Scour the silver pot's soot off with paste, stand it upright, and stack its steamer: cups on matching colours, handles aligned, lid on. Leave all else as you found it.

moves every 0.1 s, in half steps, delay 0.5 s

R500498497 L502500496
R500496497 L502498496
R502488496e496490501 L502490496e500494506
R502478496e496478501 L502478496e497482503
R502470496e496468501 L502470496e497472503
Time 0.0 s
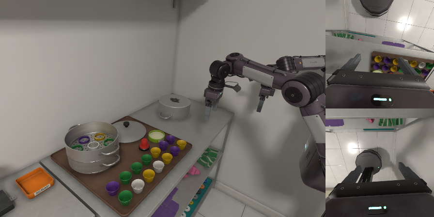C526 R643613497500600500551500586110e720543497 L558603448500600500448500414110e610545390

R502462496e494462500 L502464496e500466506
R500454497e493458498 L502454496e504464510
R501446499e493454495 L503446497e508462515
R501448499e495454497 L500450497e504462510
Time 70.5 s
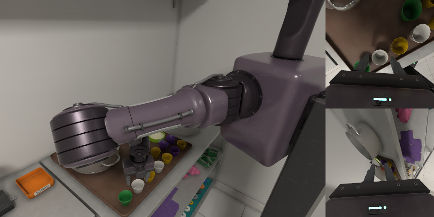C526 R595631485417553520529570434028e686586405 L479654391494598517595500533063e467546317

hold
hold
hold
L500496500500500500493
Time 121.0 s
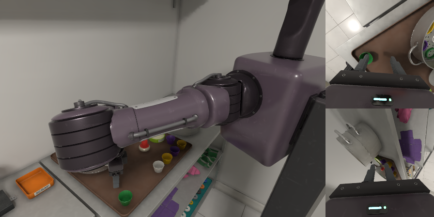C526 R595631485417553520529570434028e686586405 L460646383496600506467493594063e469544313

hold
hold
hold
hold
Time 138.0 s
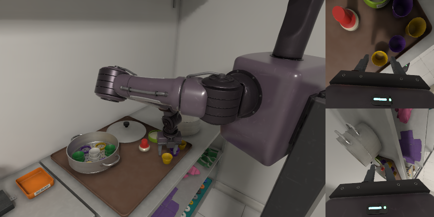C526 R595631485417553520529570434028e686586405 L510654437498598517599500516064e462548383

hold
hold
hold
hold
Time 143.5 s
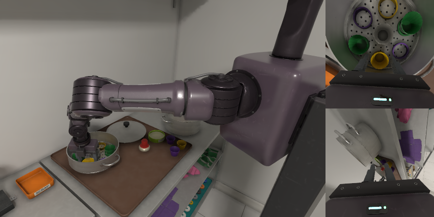C526 R594631485417553520529570434028e686586405 L419655420500598518600500499063e457546356

L611492532503532497500
L621502535504534496500
L624506535506536495500e500494521
L624508535506536495500e498498528
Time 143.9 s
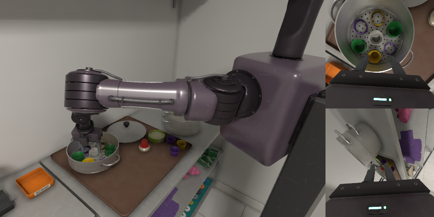C526 R595631485417553520529570434028e686586405 L428640423503598519599499489063e457540349

L623510533506534498500e500502540
L623516530506534498500
L623516533504534496500
L621520532504534496500
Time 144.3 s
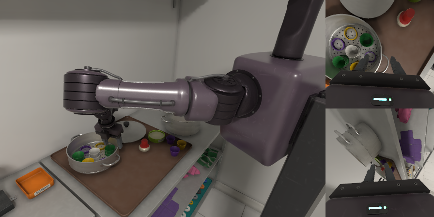C526 R595631485417553520529570434028e686586405 L450640430509597520594498467063e457540349

L620522533507534496500
L618526532506534495500
L616526531504534496500
L605524528506530498500e525520577
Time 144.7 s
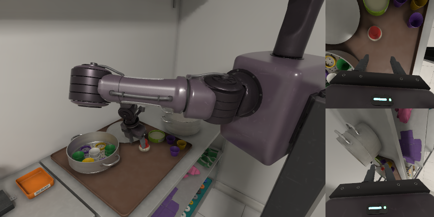C526 R595631485417553520529570434028e686586405 L481644439518596520580498440063e457540360

L588522521506526498500e526514565
L564516515503520497500
L540508510501512499500
L518504503
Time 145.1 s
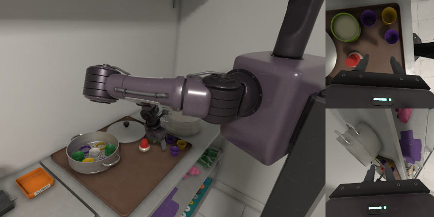C526 R595631485417553520529570434028e686586405 L504649446525595519564498423063e459544372

hold
L499498496501500499500
hold
L499502499
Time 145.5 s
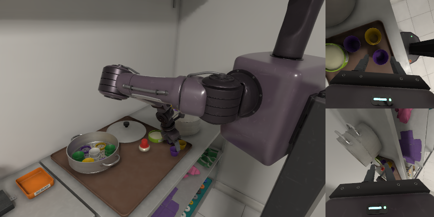C526 R595631485417553520529570434028e686586405 L522653451529594516549500413063e465548388

L499514499
L500526497
L500530494
L499526496500500500485
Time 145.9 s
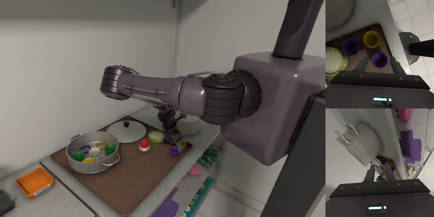C526 R595631485417553520529570434028e686586405 L523653451530594517548500413063e465548388

L499516496
hold
hold
hold
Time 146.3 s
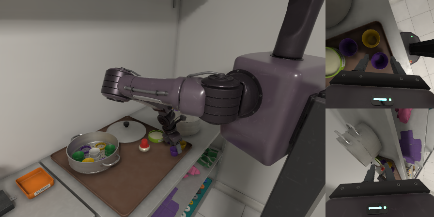C526 R595631485417553520529570434028e686586405 L523658451530594517549500413063e465551389

L500498497500500500494
L500496497
L499480499
L496460498
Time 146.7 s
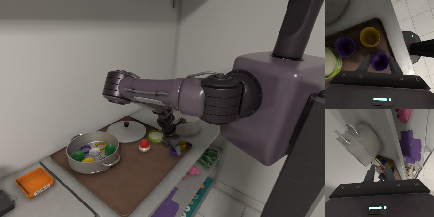C526 R595631485417553520529570434028e686586405 L523661451530594516548500413053e466552389

L490442498500496500500
L477434499500490500500
L449444497500478500500
L424462498500466500500
L399476501500458500500
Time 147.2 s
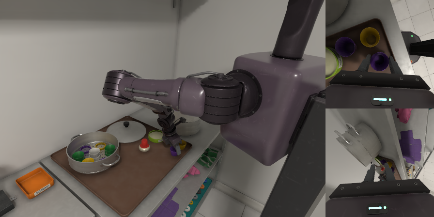C526 R595631485417553520529570434028e686586405 L523659451530594516548500413052e466551389

L381484498500450500500
L374486499500446500500e485490441
L374484499501446501500
L375484501501448501500
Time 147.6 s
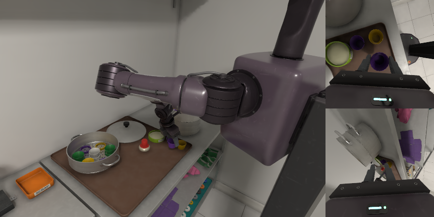C526 R595631485417553520529570434028e686586405 L517646451528594519556500417052e462545382

L374486499500448500500
L374484499500446500500
L375484498500446500500
L377486497500448503500
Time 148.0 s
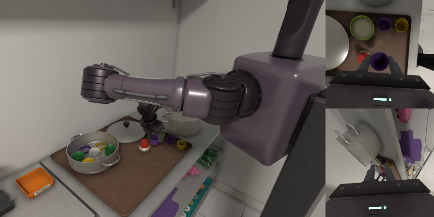C526 R595631485417553520529570434028e686586405 L488641451518594529585500448052e457542365

L377484497500448503500
L374484496500446500500e500496516
L377486497500446500500e500496527
L380492497500448503500
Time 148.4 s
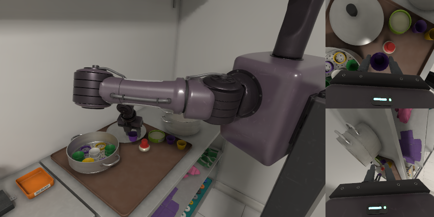C526 R595631485417553520529570434028e686586405 L460638451505594534599499486052e457542358

L387506496500452503500
L408530496500460500500
L434552497500470500500
L459570499500482503500
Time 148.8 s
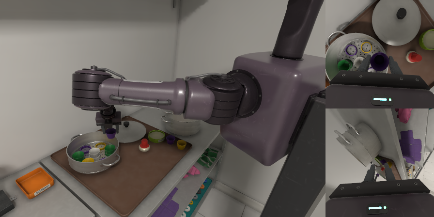C526 R595631485417553520529570434028e686586405 L435636450493594533598499522052e457542359

L480578499500492503500
L496564498
L503542497
L503518497
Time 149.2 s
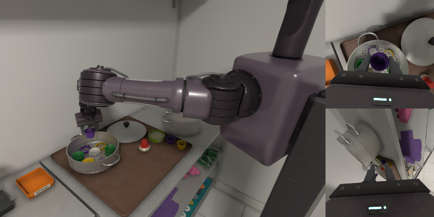C526 R595631485417553520529570434028e686586405 L409639449481594528582499558052e459547371

hold
hold
hold
L503506500
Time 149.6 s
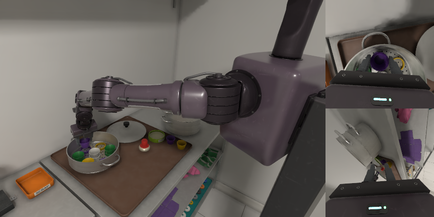C526 R595631485417553520529570434028e686586405 L404654449479594526578500563052e461555378

L501512501
L501514501
L501512499500498500511
L501508499
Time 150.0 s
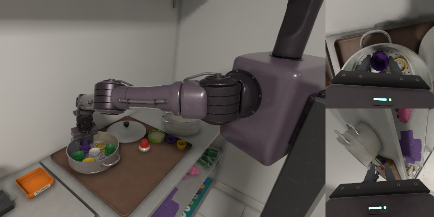C526 R595631485417553520529570434028e686586405 L404656449479594527578500563052e462556378

hold
hold
hold
hold
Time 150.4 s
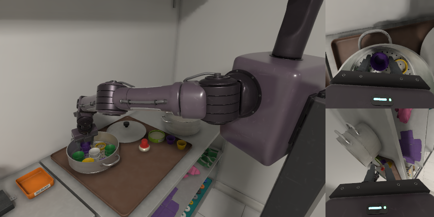C526 R595631485417553520529570434028e686586405 L404659449479594526578500563052e463558380

L503494497
L503478497
L503460497
L513448499500502500500
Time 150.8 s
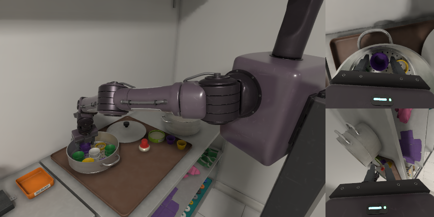C526 R595631485417553520529570434028e686586405 L404659449479594526578500563063e463559381

L530446503499504499500
L556450509495504497500
L584456517492506497500
L602458522492510497500e497464500
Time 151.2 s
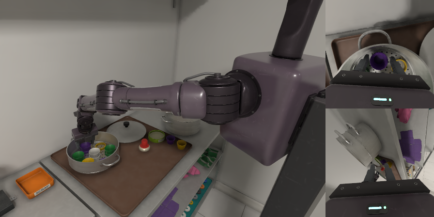C526 R595631485417553520529570434028e686586405 L404655449478594526577500563063e462556378

L611456523490510495500e502468506
L615454521490510495500e502476514
L615456521492510494503e504478523
Re500504503 L615466521491510492500
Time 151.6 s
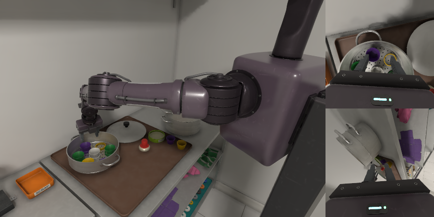C526 R595631485417553520529570434028e686586405 L413646451481595525579500561063e460550374

L617474524489510494500
L620488525489512494500e519494552
L620494527490512495500e525490558
L619512523490510495500
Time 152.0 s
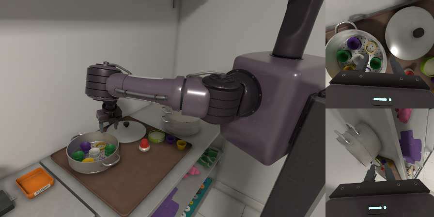C526 R595631485417553520529570434028e686586405 L437636457485597520584502554063e459543374

L618522522490510495500
L615534521492510494500
L611546523492508494500
L606554521493508495500
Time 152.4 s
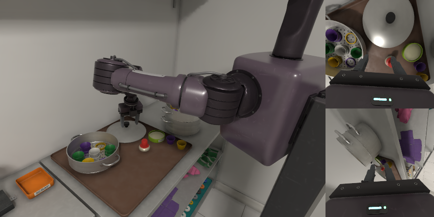C526 R595631485417553520529570434028e686586405 L467632464491599513589502546066e463540385

L602556519493510495500
L591552516493508495500
L576544513495506497500
L553532509497504497500
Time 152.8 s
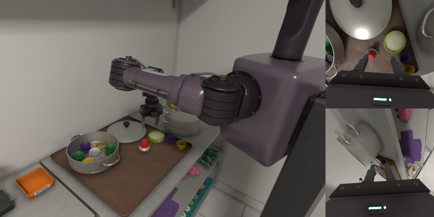C526 R595631485417553520529570434028e686587405 L492639470496600506592501540066e472545400

L534520505499504499500
L517508501
hold
hold
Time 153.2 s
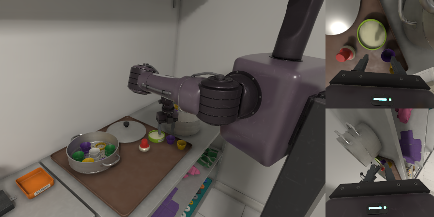C526 R595631485417553520529570434028e686587405 L513651474499600501594501534066e484553412

hold
hold
hold
L496498496
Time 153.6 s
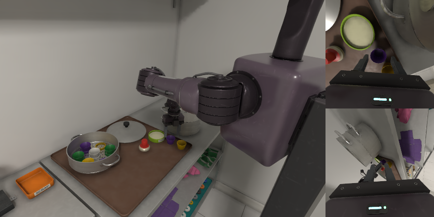C526 R595631485417553520529570434028e686587405 L518654476500600500595500532066e488555414

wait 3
L497514497
L495528497
L495532497
L495528497500500500482
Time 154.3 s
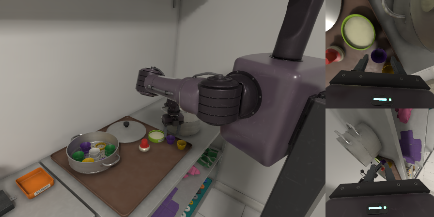C526 R595631485417553520529570434028e686587405 L517654475500600500595500532066e488555414

L497514497
hold
hold
L500500497
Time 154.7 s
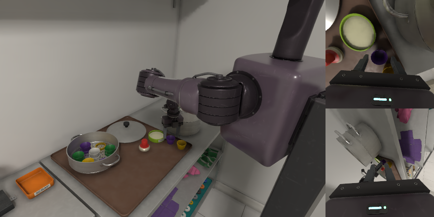C526 R595631485417553520529570434028e686587405 L516658475500600500595500532066e489558414

hold
L500496497
L500478497500500500494
L499458496
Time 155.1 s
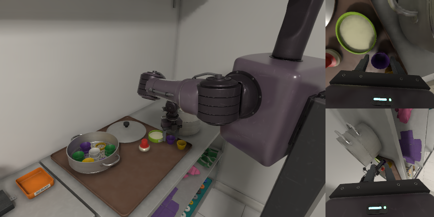C526 R595631485417553520529570434028e686587405 L516661475500600500595500532055e489559414

L488440489500496500500
L473430481500492500500e469458482
L448442468501488499500e455450470
L425462454499482499500e448456456
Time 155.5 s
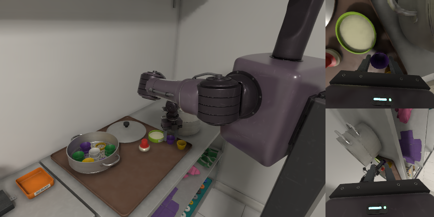C526 R595631485417553520529570434028e686587405 L516660475500600500595500532052e489559415

L406476442499478499500e440472441
L395478435500474500500
L391480431500472500500
L392482432500474500500
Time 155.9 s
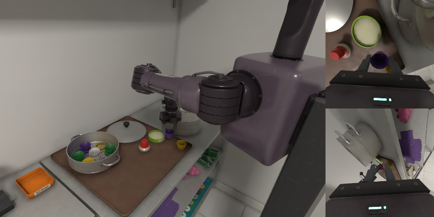C526 R595631485417553520529570434028e686586405 L512647473500600500593500536052e484552412

L392482432500474500500
L392480432500474500500
L391480434500472500500
L392482435500472500500
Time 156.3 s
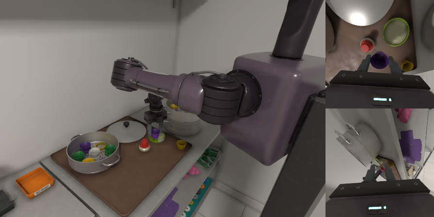C526 R595631485417553520529570434028e686586405 L488641458500600500584500555052e467544393

L392488435499474501500e486488445
L398498438499476501500
L415522449500480500500
L435548459500484500500
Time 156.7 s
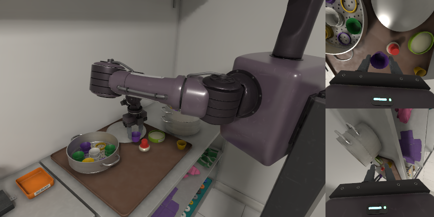C526 R595631485417553520529570434028e686586405 L467637445500600501573499569052e460542378

L459568475501488501500
L480578486501494501500
L493566493
L500544497
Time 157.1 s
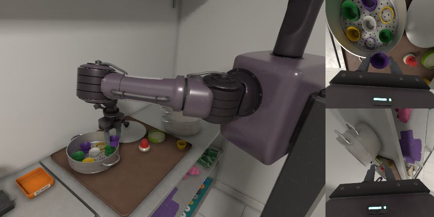C526 R595631485417553520529570434028e686585405 L443636431500600500558500582052e457540365

L503520500
hold
hold
hold
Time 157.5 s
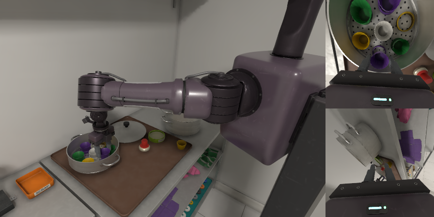C526 R595631485417553520529570434028e686585405 L435652426500600500552500586052e457547364

hold
hold
hold
L504500499
hold
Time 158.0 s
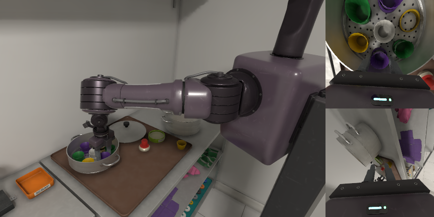C526 R595631485417553520529570434028e686585405 L435656426500600501552500586052e458550366

hold
L501498499
hold
L501502499
L500508500
L499512499
L497514500
L499510501500500500511
hold
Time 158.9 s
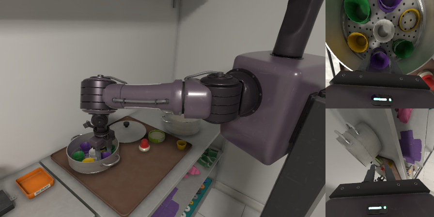C526 R595631485417553520529570434028e686585405 L435657427500600501552499586052e458550366

L501498499
hold
hold
hold
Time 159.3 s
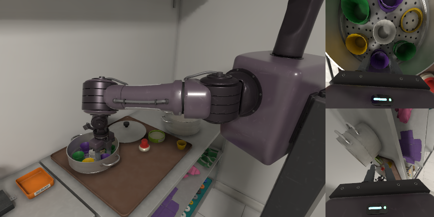C526 R595631485417553520529570434028e686585405 L435660427500600500552500585052e458551368

L501488499
L501470499
L506448500
L513426502500502500500
L529424509501508501500
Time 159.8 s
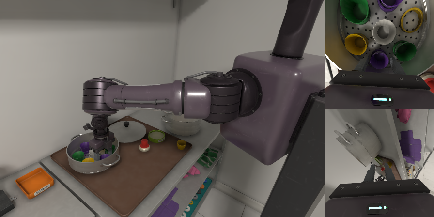C526 R595631485417553520529570434028e686585405 L435659427500600500552500585063e458551367

L550438517501516501500
L573458526501522501500
L596482536504530502500
L609498542505534503500
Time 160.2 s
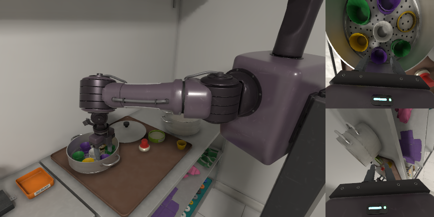C526 R595631485417553520529570434028e686585405 L436649427500600501552499585063e457547364

L615504543505534503500
Re500504503 L613506544505534503500e510500550
L613510544505536503500e515504562
L613514544504536502500e519508566
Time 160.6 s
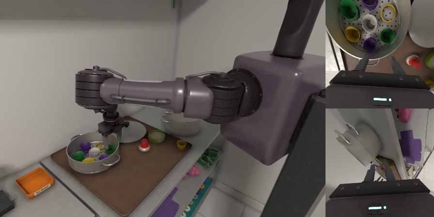C526 R595631485417553520529570434028e686585405 L451639434499600503566499575063e457543363

L615516543506536500500e524512570
L612518542507534502500e528516568
L614522541507534502500e536518575
L611526541505534503500
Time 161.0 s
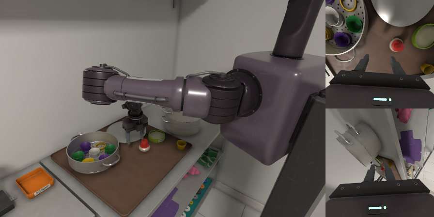C526 R595631485417553520529570434028e686586405 L473641443497600507582498558063e458544370

L609528539505534503500
L603526538504532502500
L590524533504528502500
L571518526506522500500
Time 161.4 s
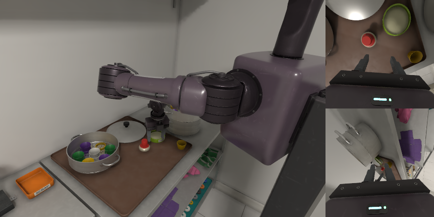C526 R595631485417553520529570434028e686586405 L498645453498599512594498533063e463546385

L547512517506516500500
L525506507503508500500
L508502501
hold
